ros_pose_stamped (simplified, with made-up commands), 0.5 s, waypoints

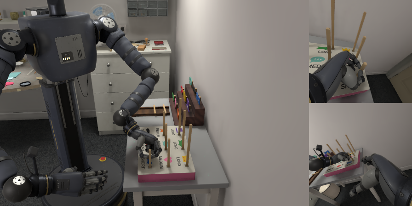R 545 -211 125, -39 80 -46, 88 47 8, 96, tips 15 -12 123, 21 106 124, 4 106 125, -13 107 122, -28 104 102. L 612 15 81, 65 -50 -57, -60 -80 1, 0, tips 16 -35 106, 19 -55 108, 6 -45 62, -10 -43 56, -22 -42 51. Base. Camera 1164 -497 719, -64 62 -46, 70 71 -1
right_pose: {position: {x: 0.5447, y: -0.2114, z: 0.1253}, orientation: {x: -0.419, y: -0.745, z: -0.295, w: 0.428}}
right_gripper: {position: 0.0960}
right_thumb: {thumb_x: 0.0150, thumb_y: -0.0121, thumb_z: 0.1231}
right_index: {index_x: 0.0211, index_y: 0.1057, index_z: 0.1242}
right_middle: {middle_x: 0.0040, middle_y: 0.1063, middle_z: 0.1253}
right_ring: {ring_x: -0.0125, ring_y: 0.1067, ring_z: 0.1216}
right_little: {little_x: -0.0281, little_y: 0.1044, little_z: 0.1022}
left_pose: {position: {x: 0.6123, y: 0.0152, z: 0.0811}, orientation: {x: 0.842, y: -0.275, z: 0.438, w: 0.151}}
left_gripper: {position: 0.0000}
left_thumb: {thumb_x: 0.0163, thumb_y: -0.0352, thumb_z: 0.1063}
left_index: {index_x: 0.0187, index_y: -0.0547, index_z: 0.1083}
left_middle: {middle_x: 0.0064, middle_y: -0.0454, middle_z: 0.0624}
left_ring: {ring_x: -0.0101, ring_y: -0.0432, ring_z: 0.0559}
left_little: {little_x: -0.0218, little_y: -0.0416, little_z: 0.0506}
base: {forward: 0.0000, left: 0.0000, turn_left: 0.000}

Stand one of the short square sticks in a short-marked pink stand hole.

right_pose: {position: {x: 0.5446, y: -0.2114, z: 0.1257}, orientation: {x: -0.419, y: -0.745, z: -0.295, w: 0.428}}
left_pose: {position: {x: 0.6114, y: 0.0146, z: 0.0676}, orientation: {x: 0.846, y: -0.266, z: 0.434, w: 0.155}}
left_thumb: {thumb_x: 0.0177, thumb_y: -0.0382, thumb_z: 0.1051}
left_index: {index_x: 0.0192, index_y: -0.0499, index_z: 0.1058}
left_middle: {middle_x: 0.0064, middle_y: -0.0450, middle_z: 0.0627}
left_ring: {ring_x: -0.0104, ring_y: -0.0426, ring_z: 0.0561}
left_little: {little_x: -0.0212, little_y: -0.0411, little_z: 0.0515}
base: {forward: -0.0001, left: 0.0000, turn_left: 0.000}
